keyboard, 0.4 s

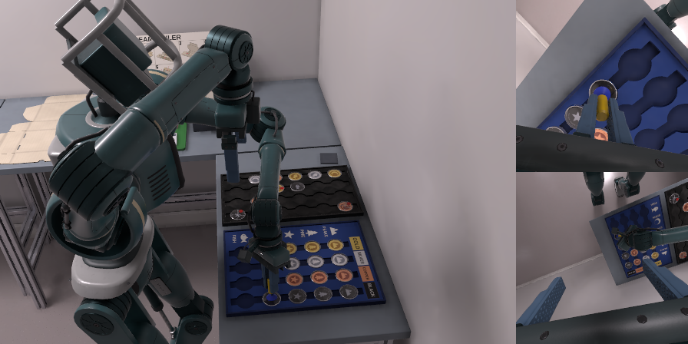R -57 541 760, 0 100 0, 8 0 100, 110. L -3 1007 849, 3 97 -22, -59 20 79, 15. Base. Camera 1059, -2 61 79, 100 4 0

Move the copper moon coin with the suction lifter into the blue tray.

L> a1 r6 w1 x15
